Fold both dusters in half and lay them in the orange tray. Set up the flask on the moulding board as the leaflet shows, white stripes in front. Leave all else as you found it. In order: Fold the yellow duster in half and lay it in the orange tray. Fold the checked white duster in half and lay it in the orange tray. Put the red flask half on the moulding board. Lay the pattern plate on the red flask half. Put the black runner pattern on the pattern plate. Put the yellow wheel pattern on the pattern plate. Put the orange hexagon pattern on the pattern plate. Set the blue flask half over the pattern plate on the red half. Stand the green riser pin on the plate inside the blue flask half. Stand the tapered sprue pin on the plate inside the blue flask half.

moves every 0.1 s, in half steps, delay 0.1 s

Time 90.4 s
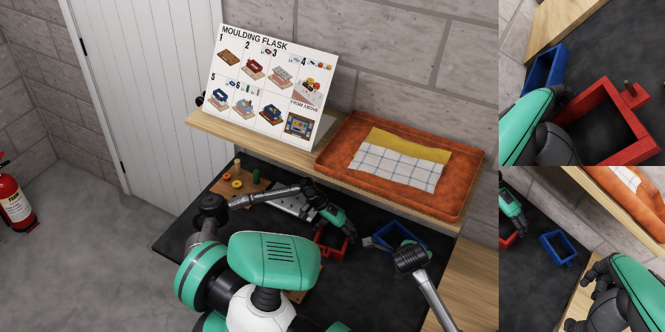C544 R591775426500600501549499587032t515514624i515579625m506544574r490540566l479539560e612779347 L561844506501600500409501542096t515519620i521380615m504383619r487387618l473401605e458803504

Lt500491503
Lt500488503i500505502m500503501r500501500l499488492
Lt501477504i500510504m500507502r500502501
Lt501470503i500514505m500509502r500503501
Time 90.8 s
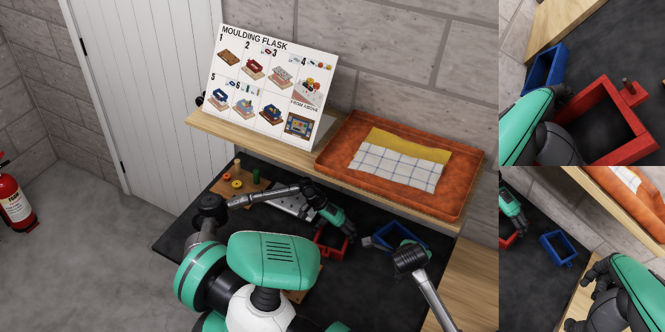C544 R591775426500600501549499587032t515514624i515579625m506544574r490540566l479539560e612779347 L560844507501600500409501542096t515511623i521383616m504384619r487384616l472393600e457803504

Lm500507502
Lt500475503r500505502
Lm500507502
hold
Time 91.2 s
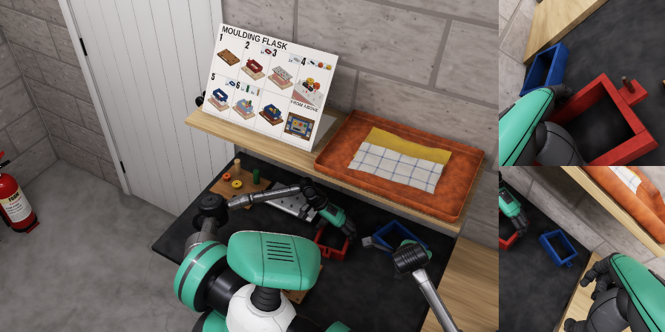C544 R591775426500600501549499587032t515514624i515579625m506544574r490540566l479539560e612779347 L561845506501600500409500542096t515509623i521384616m504384619r487384616l472390598e458803504

Lr501505502
L499494496
L499482487
L501466465
L503454438
L503452416
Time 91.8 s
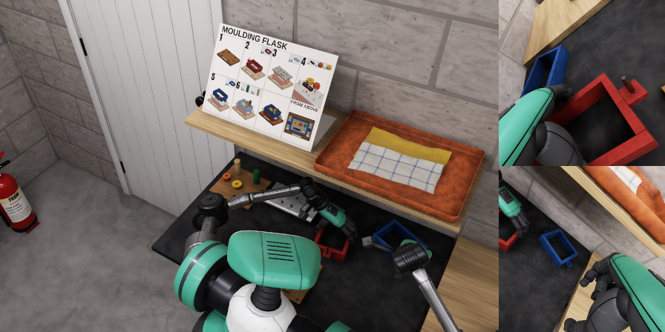C544 R591775426500600501549499587032t515514624i515579625m506544574r490540566l479539560e612779347 L561841502500600500409500542096t516508623i521384617m504384619r488384616l472390597e457802505

L501452407
L500454402
L498456402e510480503
L494460401
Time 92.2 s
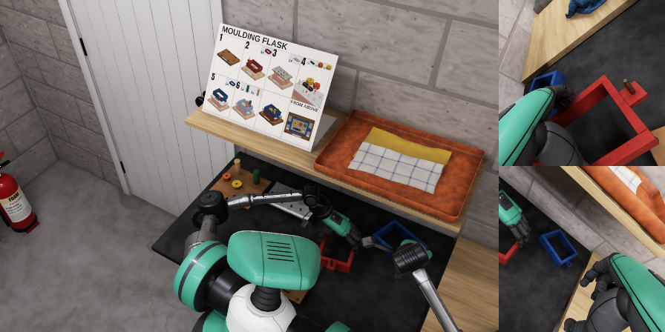C544 R591775426500600501549499587032t515514624i515579625m506544574r490540566l479539560e612779347 L561832484500600501409500542096t516508623i521384617m504384619r488385617l472390597e459799505

L492460400t498476503m501508502r500505502
L490464400
L490466402
L489472414
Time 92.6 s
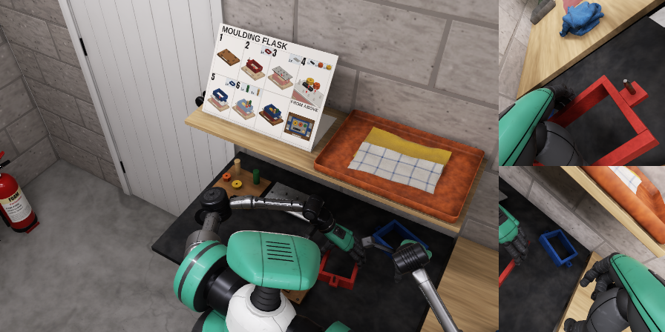C544 R591775426500600501549499587032t515514624i515579625m506544574r490540566l479539560e612779346 L559825466500600501409500542096t515508623i521384617m504384619r488385617l472390597e462797506

L490480433
L491488458
hold
hold
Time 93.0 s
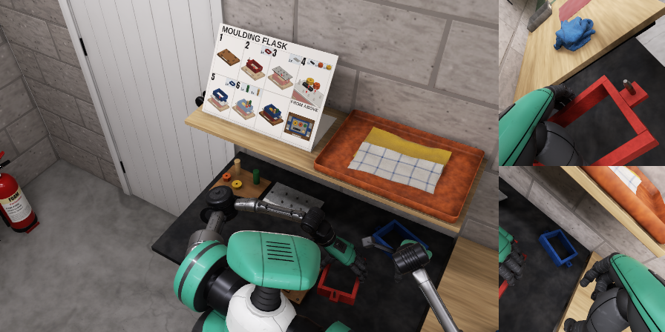C544 R591775426500600501549499587032t515514624i515579625m506544574r490540566l479539560e612779346 L557821452500600501409500542096t515508623i521384617m504384619r488385617l472390597e466795505

hold
L500498500
B499501500
B496506503
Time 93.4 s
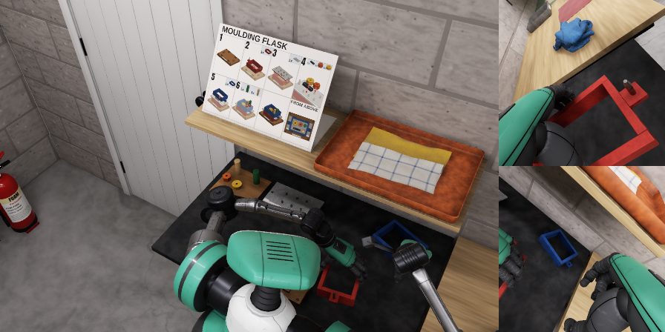C544 R591775426500600501549499587032t515514624i515579625m506544574r490540566l479539560e612779346 L557821452500600500409500542096t515508623i521384617m504384619r488385617l472390597e466795505

B491516507
B484527512
B478537516
B474543520
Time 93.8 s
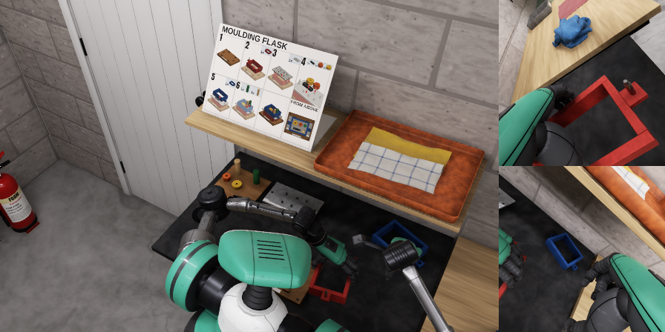C544 R583775430499600501547500588032t515514624i515579625m506544574r490540566l479539560e607779349 L548821454499600500408499540096t515508623i521384617m504384619r488385617l472390597e458795506

B472546521
L498498499501500498500t500476503r499505502 B472545521
B474543519
B478537517
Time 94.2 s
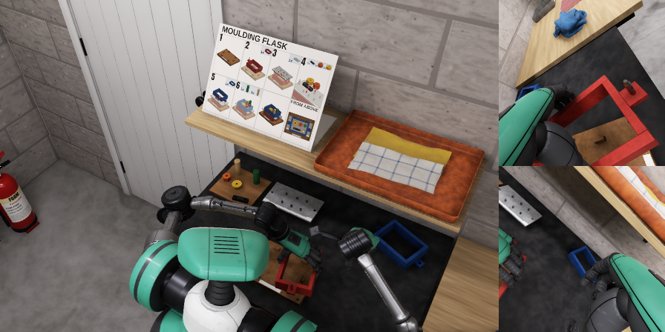C544 R557775438500600501542499591032t515514624i515579625m506544574r490540566l479539560e588779359 L521821461501600500406500535096t515508623i521384617m504384619r488385617l472390597e430795507

L502498499 B482529513
L504500499 B489518509
B495508504
hold
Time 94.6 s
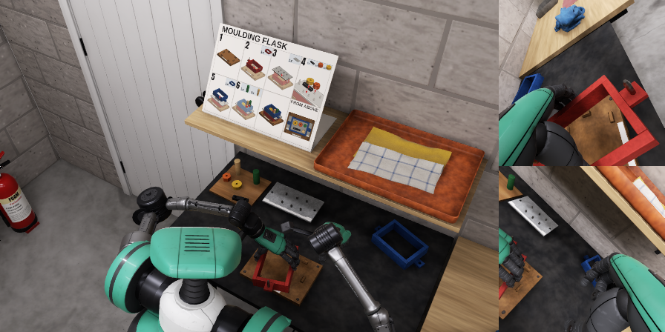C544 R542774442501600501539499592032t515514624i515579625m506544574r490540566l479539560e574779365 L506821463501600500405501531096t515508623i521384617m504384619r487385617l472390597e411795506

hold
hold
hold
hold
